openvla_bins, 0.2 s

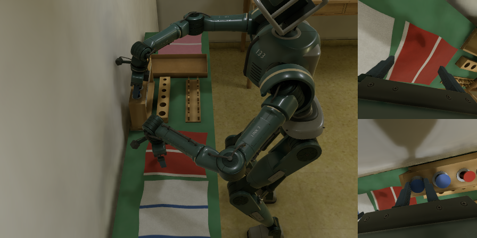R -182 -114 1582, -17 71 68, 2 -69 72, 32. L -68 125 1453, 9 49 87, -16 -85 50, 110. Base. Camera 1195, -4 -72 -69

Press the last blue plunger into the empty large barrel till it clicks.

128 128 128 128 128 128 58 120 110 148 116 135 137 255 128 128 128
